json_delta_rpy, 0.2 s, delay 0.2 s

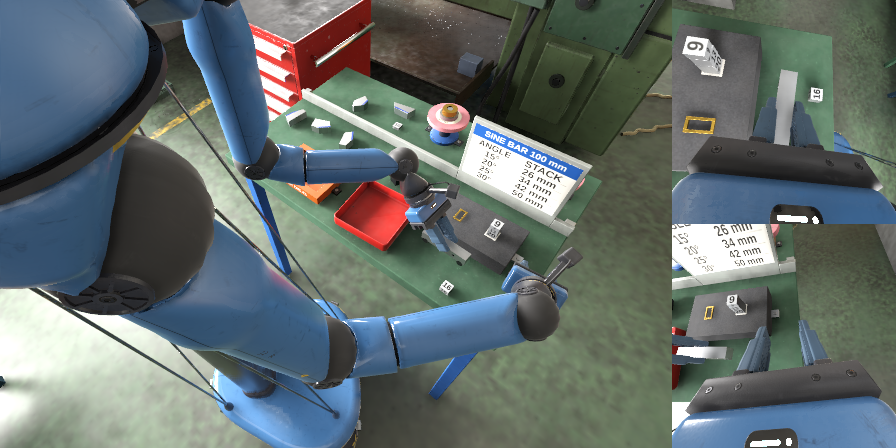R 609 -39 148, 49 59 -64, 77 -64 -1, 42. L 475 98 75, 46 -52 -72, -75 -66 0, 24. Base. Camera 223 -366 848, -1 58 -82, 100 -6 -6

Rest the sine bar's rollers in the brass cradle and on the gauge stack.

{"left": {"position": {"x": -4.2, "y": 24.4, "z": 16.5}, "rotation": {"roll": -5.5, "pitch": -4.6, "yaw": 1.5}, "grip": 0.13}}
